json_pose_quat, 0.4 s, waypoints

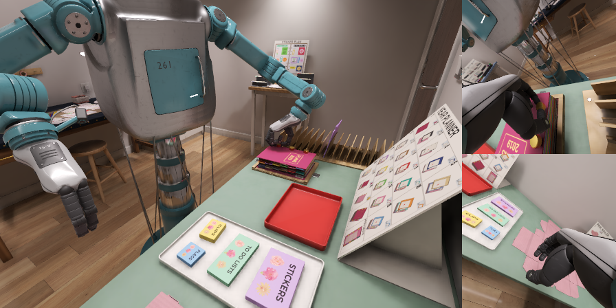R 396 -404 163, 0 0 -100, 100 0 0, 33, tips 15 23 124, 21 71 125, 4 71 125. L 357 268 53, 0 0 -100, 66 75 0, 5, tips 17 -32 106, 18 -60 107, 7 -44 71. Base. Camera 794 -447 427, -63 64 -44, 72 69 -2
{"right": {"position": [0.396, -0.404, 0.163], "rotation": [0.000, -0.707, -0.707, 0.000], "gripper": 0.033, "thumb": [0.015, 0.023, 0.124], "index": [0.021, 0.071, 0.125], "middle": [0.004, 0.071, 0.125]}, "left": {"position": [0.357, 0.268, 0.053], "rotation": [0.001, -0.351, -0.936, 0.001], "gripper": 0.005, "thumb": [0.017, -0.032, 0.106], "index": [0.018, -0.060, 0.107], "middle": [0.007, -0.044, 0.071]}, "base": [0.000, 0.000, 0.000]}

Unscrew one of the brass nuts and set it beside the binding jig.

{"right": {"thumb": [0.015, 0.022, 0.125]}, "left": {"position": [0.357, 0.271, 0.053], "rotation": [0.001, 0.099, -0.995, -0.001], "gripper": 0.000, "thumb": [0.018, -0.037, 0.103], "index": [0.020, -0.052, 0.104], "middle": [0.007, -0.044, 0.067]}}
